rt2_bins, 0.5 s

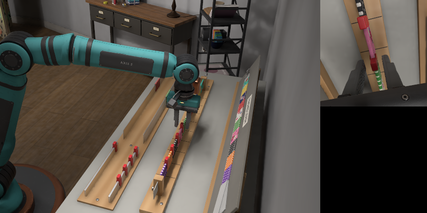R 676 443 84, 0 0 -100, -95 -33 0, 30. Camera 1203 -444 799, -49 69 -53, 81 59 2

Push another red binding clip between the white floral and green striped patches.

0 92 86 159 128 128 128 185
